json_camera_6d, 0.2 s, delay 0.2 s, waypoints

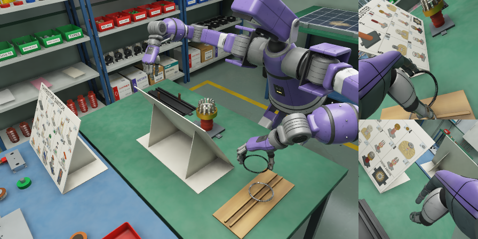R -120 -213 1337, 8 81 58, -42 55 -72, 11, tips 15 29 124, 15 66 126, 7 44 74, -10 40 66. L 272 148 966, 6 82 57, 83 27 -48, 84, tips 15 2 125, 21 -96 125, 4 -98 125, -13 -93 121. Base. Camera 794, -7 -81 -58
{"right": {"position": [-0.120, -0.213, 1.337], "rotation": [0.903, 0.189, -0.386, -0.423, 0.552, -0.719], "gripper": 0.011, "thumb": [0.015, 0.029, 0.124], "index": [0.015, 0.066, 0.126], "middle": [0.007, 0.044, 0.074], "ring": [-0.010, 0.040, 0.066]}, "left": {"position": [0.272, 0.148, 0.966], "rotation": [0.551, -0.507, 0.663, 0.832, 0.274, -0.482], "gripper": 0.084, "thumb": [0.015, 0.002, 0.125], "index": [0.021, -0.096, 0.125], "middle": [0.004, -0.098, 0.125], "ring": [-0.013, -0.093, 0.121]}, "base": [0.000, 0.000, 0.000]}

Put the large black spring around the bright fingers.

{"right": {"position": [-0.120, -0.213, 1.337], "rotation": [0.901, 0.192, -0.388, -0.426, 0.552, -0.717], "gripper": 0.011, "thumb": [0.015, 0.029, 0.124], "index": [0.015, 0.066, 0.126], "middle": [0.006, 0.044, 0.074], "ring": [-0.010, 0.040, 0.066]}, "left": {"position": [0.268, 0.097, 1.000], "rotation": [0.580, -0.504, 0.641, 0.812, 0.289, -0.508], "gripper": 0.069, "thumb": [0.015, -0.019, 0.125], "index": [0.021, -0.085, 0.127], "middle": [0.004, -0.090, 0.125], "ring": [-0.012, -0.090, 0.122]}, "base": [0.000, 0.000, 0.000]}
